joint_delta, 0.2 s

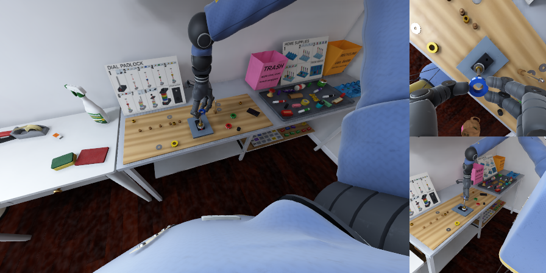R joints 124 28 -127 120 -59 17 -140, 653 -119 147, 0 1 -100, 73 -69 -1, 28, tips 0 -27 158, 15 24 160, -15 23 160. Torso joints 629. Base. Camera 129 -21 637, 60 -13 -79, -21 -98 0

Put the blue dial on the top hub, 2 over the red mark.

R490509512500482498481485t500502499i500498499m500497499 T502 B500500500
